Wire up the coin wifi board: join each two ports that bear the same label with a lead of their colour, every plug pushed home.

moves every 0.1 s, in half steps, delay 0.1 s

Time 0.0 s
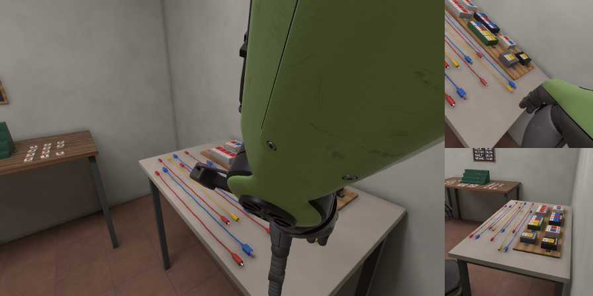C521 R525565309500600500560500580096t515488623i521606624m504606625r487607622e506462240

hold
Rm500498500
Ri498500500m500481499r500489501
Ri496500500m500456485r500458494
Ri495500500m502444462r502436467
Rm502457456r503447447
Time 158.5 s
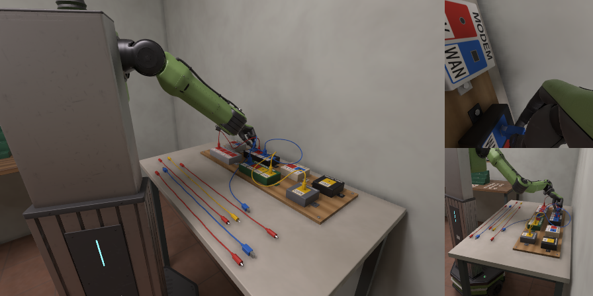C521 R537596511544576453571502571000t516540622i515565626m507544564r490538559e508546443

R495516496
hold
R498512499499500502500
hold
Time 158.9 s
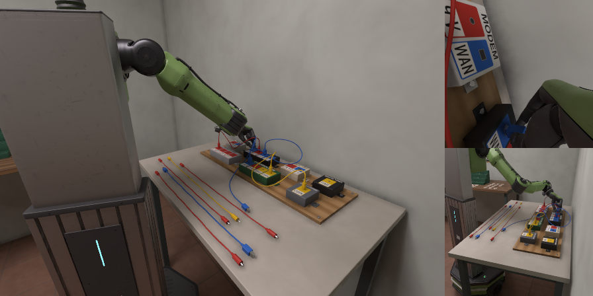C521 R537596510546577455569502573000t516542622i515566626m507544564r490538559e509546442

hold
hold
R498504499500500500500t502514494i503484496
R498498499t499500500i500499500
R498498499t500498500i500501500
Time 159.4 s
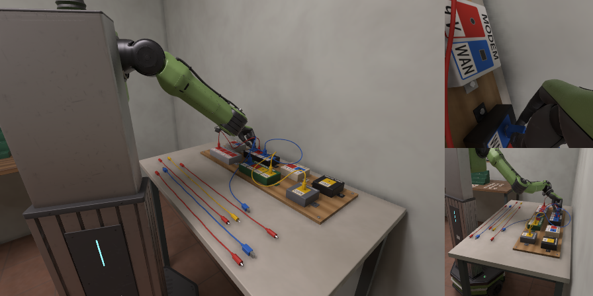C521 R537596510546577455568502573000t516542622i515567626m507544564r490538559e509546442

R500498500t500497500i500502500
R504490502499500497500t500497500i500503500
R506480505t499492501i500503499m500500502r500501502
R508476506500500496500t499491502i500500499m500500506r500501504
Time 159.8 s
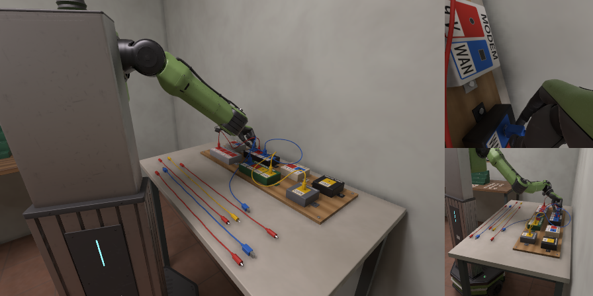C521 R537595510547576455568502573004t516538622i515570627m507544564r490538559e509545442

R508478506t499490502i500496499r500501505
R505486502499500497500m499500506r500501505
Rt500497501m499500502r500501503
Rm500500502r500501502
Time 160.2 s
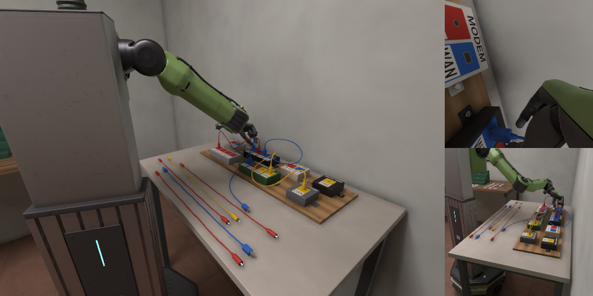C521 R539591512548575455568500573013t515528624i515568626m507544570r490539564e510544443

Ri500499500m500500502
hold
Rm500500502
R502502501t501506500i501494500m500500502
R504506502
R504508502500498500500t500506500i500494500
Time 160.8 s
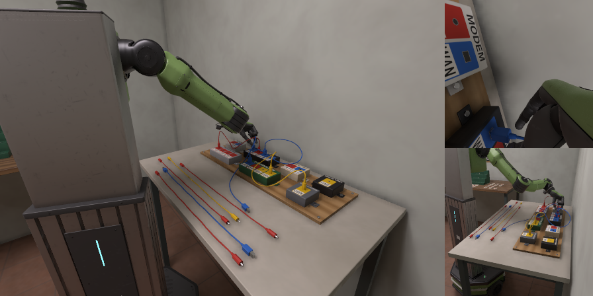C521 R539592512548575454568500573009t515530625i515565626m506543574r490540566e510544443

Rt500505500i501494500
Rt500506500i500494500
Rt501507500i501494500
Rt501508499i501493499
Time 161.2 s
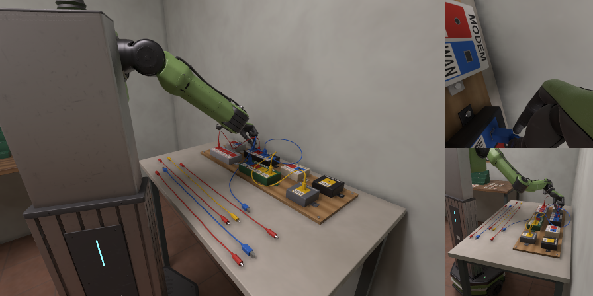C521 R539592512548575455568500574001t514534625i516558626m506543574r490540566e510544443

Rt501506499i500497499
Rt502511497i501491497m500500499r500500499
Rt503519494i503484494m500500497r500500497
R500502500500500500500t503522492i503480493
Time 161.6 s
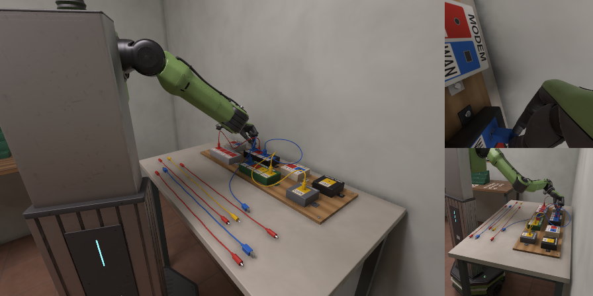C521 R539592512548575455568500574000t514536625i516555626m506543574r490540565e510544443

Ri503482493m500500497r500500497
R496508500499498502500m500500497r500500497
R492518499t502518493m500500497
R486522498498496504500m500500497r500500497
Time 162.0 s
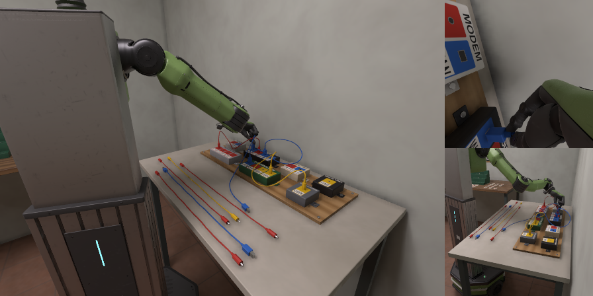C521 R540591512549575456567499574000t514543624i526550625m506543569r490540561e511544443

R485526495m500500497r500501497
R487530494m500500497
R487532494498498505500m500500497r500501498
R488536492m500500497r500501498
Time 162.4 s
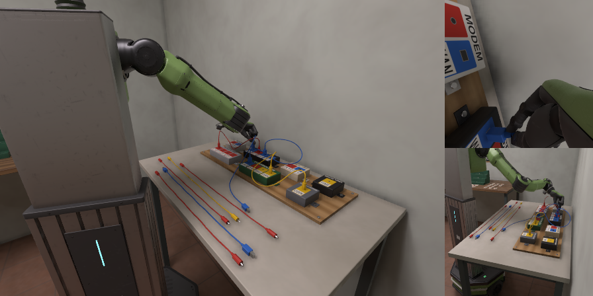C521 R540591511550575457566498575000t514544623i526550625m506544566r490541558e511543442

hold
R500502504500500500500m500501498r500501499
Rr500502499
hold
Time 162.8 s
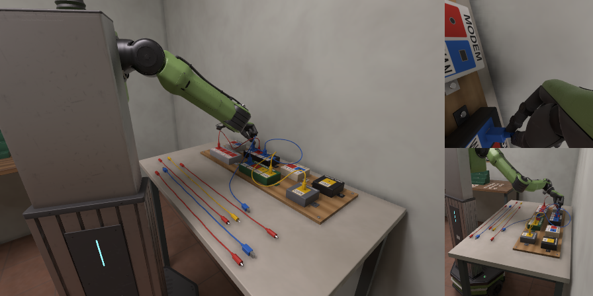C521 R541591512551575458566497575000t514544623i527550625m506544563r490542556e512543441

Ri493488494
R493502501
Ri495487494
Rt505512495i501485493
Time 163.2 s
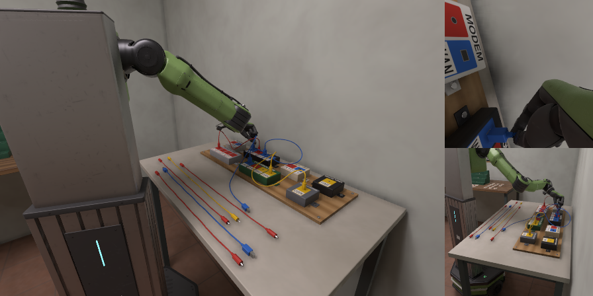C521 R540592512551575458566498575000t510546622i517550625m506545563r490544556e512543441

hold
hold
R494500504t506511496i500486494
R489502504499498502500t504503499i498494497m500500503r500498503
